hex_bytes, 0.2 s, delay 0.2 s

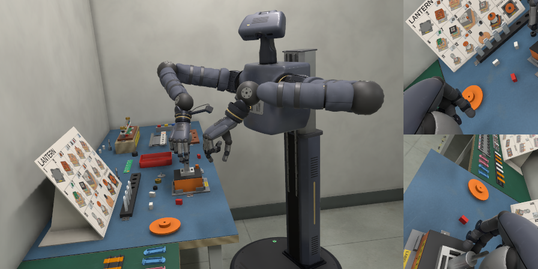R -97 435 1285, -1 100 1, -19 1 -98, 25, tips 15 27 124, 24 68 125, 6 67 124, -10 41 59, -22 40 54. L 18 363 1052, -1 100 0, 100 1 0, 15, tips 15 -26 125, 15 -68 125, 6 -43 74, -10 -40 66, -21 -39 60. Base. Camera 555, -2 26 97, 100 9 0

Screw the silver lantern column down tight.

7F98027F78057F2501B7C7FE7F47FD8008008008008008008028058107FA7F780C800800800800800800D9C800800800800800800800800800800800800800800800800800800
